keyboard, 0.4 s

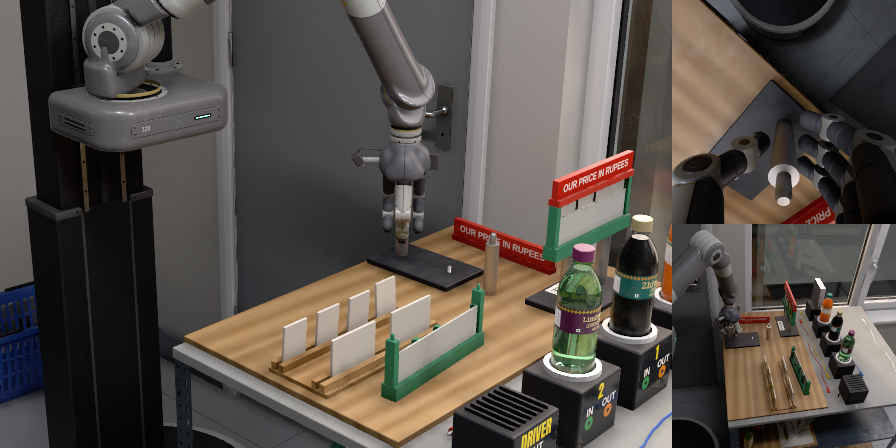R 141 777 2030, 0 100 0, 8 0 100, 32, tips 0 -29 175, 30 26 178, 0 27 179, -30 26 178. Base. Camera 865, 0 36 93, 100 -1 0

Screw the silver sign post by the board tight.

> q45 x12 thumb 0 6 0 index 0 -6 1 middle 0 -8 -1 ring 0 -6 1
